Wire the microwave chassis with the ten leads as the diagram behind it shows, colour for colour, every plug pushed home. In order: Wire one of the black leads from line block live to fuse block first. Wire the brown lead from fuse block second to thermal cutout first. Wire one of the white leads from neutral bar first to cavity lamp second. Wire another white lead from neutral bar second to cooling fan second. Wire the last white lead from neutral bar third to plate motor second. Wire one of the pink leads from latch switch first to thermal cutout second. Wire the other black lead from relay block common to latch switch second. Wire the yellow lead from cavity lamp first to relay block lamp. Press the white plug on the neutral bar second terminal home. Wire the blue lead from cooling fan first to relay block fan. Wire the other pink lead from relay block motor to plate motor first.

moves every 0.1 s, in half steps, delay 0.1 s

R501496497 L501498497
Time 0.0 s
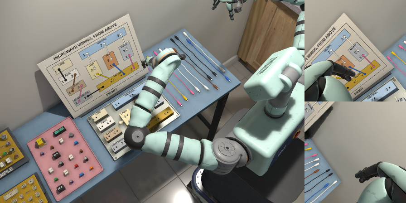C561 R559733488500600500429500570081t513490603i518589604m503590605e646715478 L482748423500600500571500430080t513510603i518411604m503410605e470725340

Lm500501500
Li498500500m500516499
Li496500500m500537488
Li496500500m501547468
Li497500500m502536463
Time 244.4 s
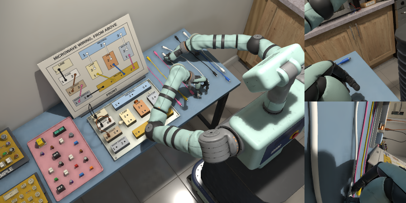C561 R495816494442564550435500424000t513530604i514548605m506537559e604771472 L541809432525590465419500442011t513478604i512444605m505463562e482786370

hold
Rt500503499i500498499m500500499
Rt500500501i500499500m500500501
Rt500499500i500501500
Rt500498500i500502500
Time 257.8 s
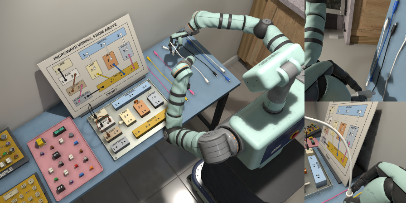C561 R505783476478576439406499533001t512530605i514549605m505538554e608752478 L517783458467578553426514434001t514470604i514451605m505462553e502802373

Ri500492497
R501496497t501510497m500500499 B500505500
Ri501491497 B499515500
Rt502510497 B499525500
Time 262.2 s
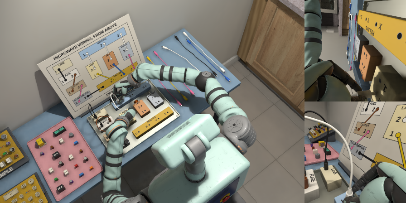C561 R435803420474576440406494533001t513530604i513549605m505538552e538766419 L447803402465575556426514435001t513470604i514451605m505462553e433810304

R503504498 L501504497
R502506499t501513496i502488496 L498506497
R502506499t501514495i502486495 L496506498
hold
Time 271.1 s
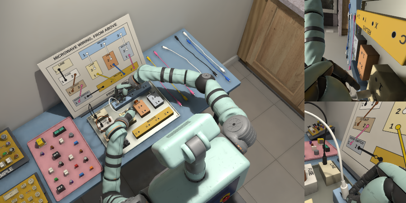C561 R435807421474576441406494533000t512536602i514546604m505537558e538768418 L446804402465575556426514435012t512478605i513443606m506463562e433810303

hold
Lt500495500i500507500
Lt500495500i501507500
Lt500495500i500502499
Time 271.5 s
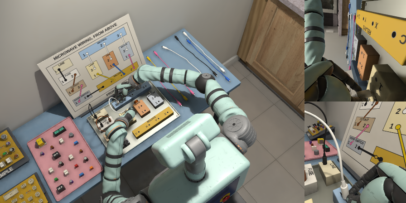C561 R435807421474576441406494533000t512536602i514546604m505537558e538768418 L446804402465575556426514435003t513472605i513450606m506463562e433810303

Lt500496499i501506498
Lt501492497i502510496m500500498
Lt501489496i502514495m500500497
Lt501489496
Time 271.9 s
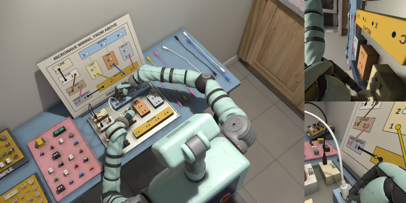C561 R435807421474576441406494533000t512536602i514546604m505537558e538768418 L446804402465575556426514435001t513471605i513451606m506463561e433810303

Lm500500497
hold
Lm500500497
Rm500500501
Rt502497501i500501500
Rt501491502i499506501m500500502 Lm500500498
Rt501487502i499510501m500499503
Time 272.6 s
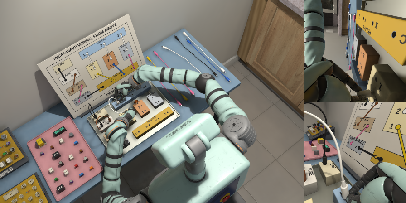C561 R435807421474576441406494533000t512536602i514546604m505537559e538768418 L446804402465575556426514435001t513471604i513451606m506463556e433810303

Rt501487501i499510501m500500503
Rt500489501i499507501 Lm500499498
Rt499491501i500503501
Rt499493501
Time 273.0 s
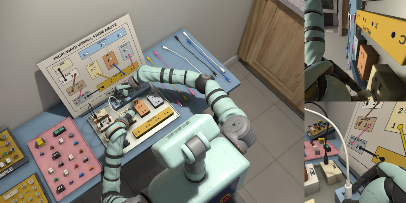C561 R435807420474576440406494533010t514524604i513557605m505536562e538768418 L446804402465575556426514435001t513471604i513451606m506463554e433810303

Rt499499500i500499499
Rt500502500i500499499
Rt500503500
hold
Rt500502500
hold
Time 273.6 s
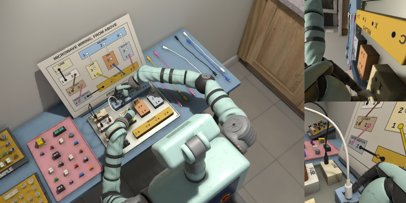C561 R435807420474576440406494533013t513521605i513556605m505537562e538769418 L446804402465575556426514435001t513471604i513451606m506462553e433810303

R499490498t499502500
R498484497
R497482495t499500500
R497482495
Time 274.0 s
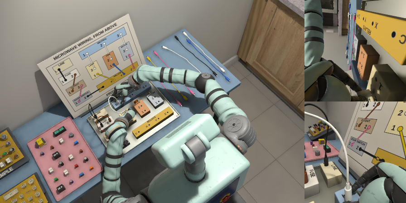C561 R435805420474576440406494533011t513523605i513556605m505537562e538768418 L446804402465575556426514435001t513471604i513451606m506462553e433810303

Rt500499500
R501494497
hold
hold
R503496498
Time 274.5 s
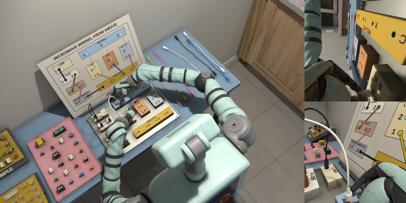C561 R434804420474576440406494533012t512522605i513556605m505537562e538767418 L446804402465575556426514435001t513471604i513451606m506462553e433810303

R503494498
R502494496
hold
hold
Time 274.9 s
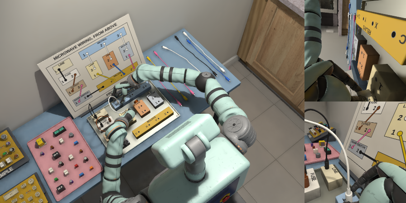C561 R435803420474576440406494533012t512522605i513556605m505537562e538766418 L446804402465575556426514435001t513471604i513451606m506462553e433810303

Rt501504500i500499501
Rt501506500i500497501
Rt500506500i500496500
Rt500505500i500494500
Rt499505500i500494500
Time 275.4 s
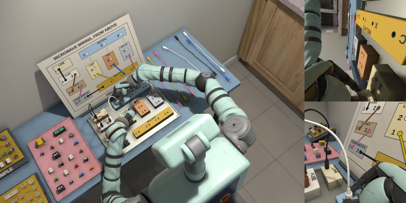C561 R435803420474576440406494533005t513527605i513553606m505537562e538766418 L446804402465575556426514435001t513471604i513451606m506462553e433810303

Rt500505500i501494500
Rt500502499i500497499
Rt501505498i501493498m500500499
Rt501510496i502490496m500500497
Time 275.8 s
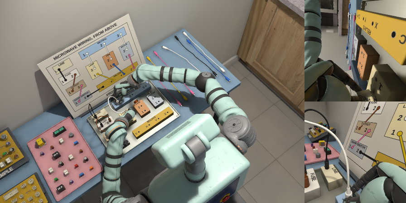C561 R435803420474576440406494533002t513529605i513550606m505537562e538766418 L446804402465575556426514435001t513471604i513451606m506462553e433810303

Rt501512496i502488496
Ri502489496m500500497
Rm500500497
Ri502489496
Rm500500497
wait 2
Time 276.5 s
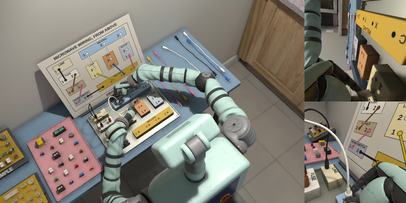C561 R435803420474576440406494533001t513530604i514549606m505537556e538767418 L446804402465575556426514435001t513471604i513451606m506462553e433810303

Rm500500498
hold
hold
Rt502512496m500501498
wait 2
R499498498t502518493i502483493 L502498499t501483493i503518492
R500500500t503525489i504476488m500500501 L504500500t502476489i505525487
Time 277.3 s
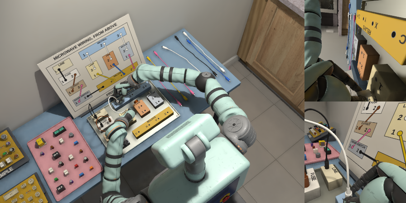C561 R434803420474576440406494533001t513530604i514549606m505538553e538767418 L446804402465575556426514435001t513471604i513451606m506462553e433810303

R503502501 L503504498i503526487
R503504501t503525489i505476488 L499506498t504477489i499526486
R502506499m500500499 L497506499t507477490i503526487
R501510497m500500499 L497508499t508477489
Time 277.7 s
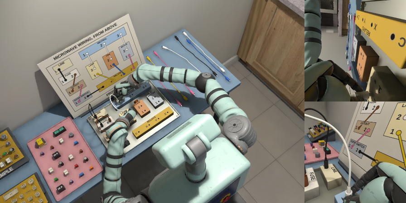C561 R435804420474576440406494533000t514531604i513549605m505538553e538767418 L447804402465575556426514435000t509469604i514452606m506462553e433811302

R501512497 L496510498
R501512497 L496512498
R501514497 L496512500
R499516498t499522489 L494514501t509478490i505526487
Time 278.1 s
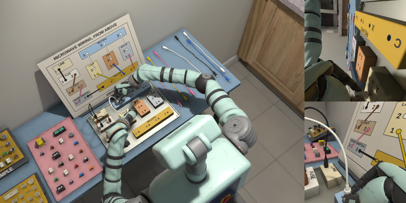C561 R435805420474576440406493533000t517533604i513549605m505538553e538768418 L447805401465575556426515435000t509468603i513451606m506462553e433811302

R498514497
hold
Ri504479489
Rt498513494i503483492 L496506498t511478490
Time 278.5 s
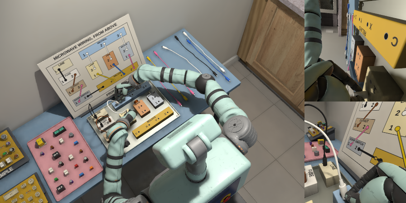C561 R435806421474576440406493533000t516538602i514545604m505538552e538768418 L447806402465575556426514435000t509468603i514451606m506462553e433811301

Rt498508497i502488495m500500501
Rt498502499i501493497m500499502
Rt497499500i500496499m500499504
Rt498501500 L497502499
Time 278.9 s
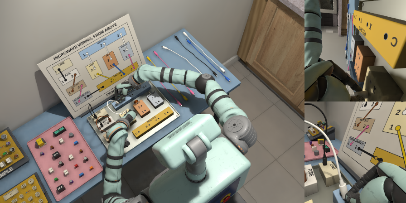C561 R435806421474576440406494533000t515537602i514545604m505537554e538769418 L447806402465575556426514435000t510468603i514451606m506462553e434811301

Rt498501500i500497499m500500507 L498498501
Rm500500505
Rm500500503
Rm500500499
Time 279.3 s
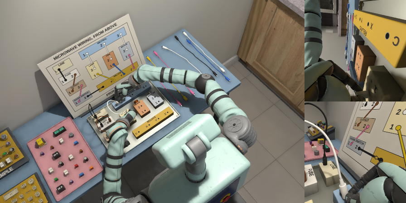C561 R435806421474576440406494533000t514536603i514545604m505537560e538768418 L447806402465575556426514435000t511469603i514451606m506462553e433811302

hold
Lt510477490i505526487
Rt499498500i500500499m500500501
Rt499492501i500506500m500500502
Rt499487502i499510501
